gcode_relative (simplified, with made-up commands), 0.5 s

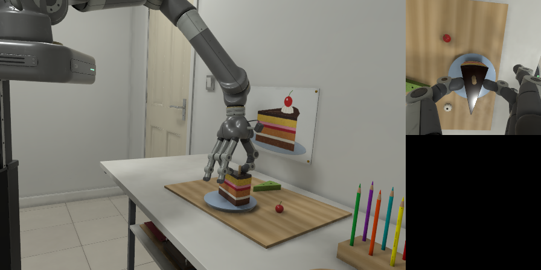R 594 142 118, 8 -16 -98, -84 -54 2, 38, tips 0 -31 159, 30 95 176, 0 30 160, -30 97 176. Base. Camera 403 -747 365, 8 99 -15, 100 -8 6

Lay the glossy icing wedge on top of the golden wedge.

G91 G1 X0.0 Y0.0 Z0.0 A0.0 B0.0 C0.0 S43.9
M100 (thumb) 0.0 -17.2 6.1
M100 (middle) 0.0 24.3 10.0
